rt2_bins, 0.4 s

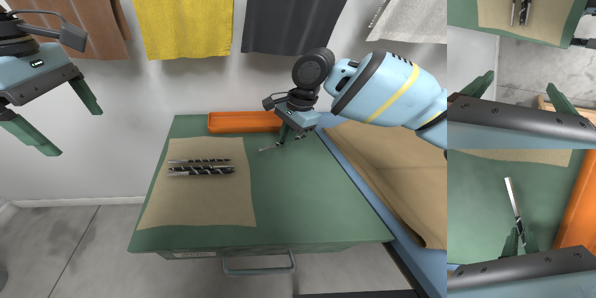R 590 -192 841, 0 0 -100, 93 37 0, 15. L 470 278 986, 2 0 -100, -100 0 -2, 110. Base. Head 0 45. Camera 242 0 1154, 71 0 -71, 0 -100 0

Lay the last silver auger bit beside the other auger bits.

0 126 142 137 128 128 119 255 128 128 128 128 128 128 0 128 128 128 128 128
